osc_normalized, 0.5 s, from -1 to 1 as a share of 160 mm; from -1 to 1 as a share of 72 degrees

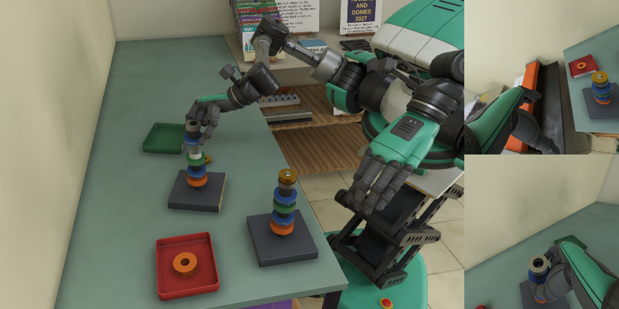R 636 -264 200, 61 7 -79, 11 -99 0, 26, tips 14 19 124, 15 74 125, 6 45 63, -10 43 56, -22 42 51. L 530 172 281, 0 0 -100, -100 0 0, 96, tips 15 12 123, 21 -106 124, 4 -106 125, -13 -107 122, -28 -104 102. Base. Camera 1006 396 691, -48 -65 -59, -80 60 -1

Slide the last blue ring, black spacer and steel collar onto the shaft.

[0.005, 0.002, -0.212, 0.000, 0.000, 0.000, 0.77, 0.006, -0.027, 0.009, -0.001, 0.028, 0.011, 0.000, 0.000, 0.000, 0.000, 0.000, 0.000, 0.000, 0.000, 0.000, 0.000, 0.000, 0.000, 0.000, 0.000, 0.000, -1.00, 0.000, 0.000, 0.000, 0.000, 0.000, 0.000, 0.000, 0.000, 0.000, 0.000, 0.000, 0.000, 0.000, 0.000, 0.000, 0.000, 0.000, 0.000]
